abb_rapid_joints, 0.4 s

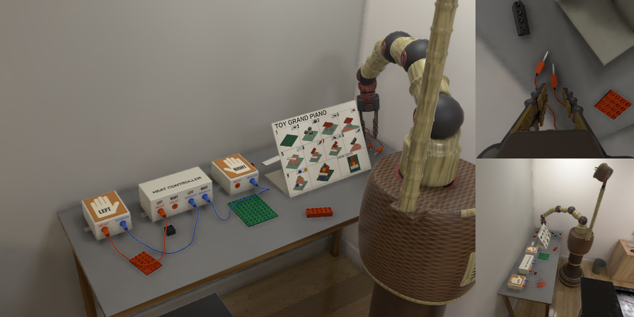R joints 40 65 26 40 -11 51 -164, 591 -521 64, -12 -10 -99, 74 65 -16, 33. Torso joints 400. Base. Camera -597 1283 1207, 64 -56 -52, -66 -75 0
MoveAbsJ [39.8,64.7,26.1,40.0,-11.4,51.0,-163.8], vmax, fine, tool0;
g_MoveTo 32.8;
Set_torso [399.6];
Set_base [0.0,0.0,0.0];

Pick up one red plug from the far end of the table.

MoveAbsJ [40.1,68.0,25.7,38.4,-11.6,49.7,-164.2], vmax, fine, tool0;
